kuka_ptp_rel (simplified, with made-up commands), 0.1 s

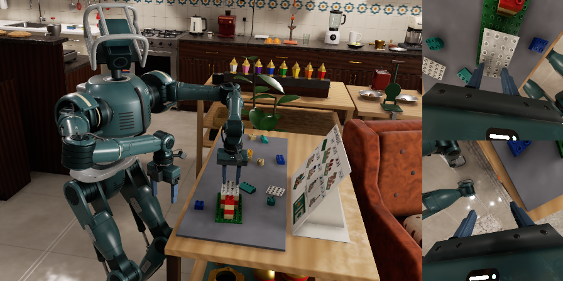R joints 95 42 -103 124 -92 80 -7, 353 -130 85, 1 0 -100, 100 0 1, 75. L joints 93 24 -99 86 -86 83 0, 499 86 97, 0 0 -100, -88 -47 0, 38. Torso joints 373. Base. Camera 1108 -1067 811, -48 79 -39, 85 53 3

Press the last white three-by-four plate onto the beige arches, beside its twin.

R: PTP_REL {A1 -0.07, A2 -0.03, A3 -0.04, A4 -0.13, A5 -0.03, A6 -0.05, A7 -0.09}
L: PTP_REL {A1 0.57, A2 2.24, A3 0.19, A4 0.88, A5 0.24, A6 0.63, A7 -1.17}
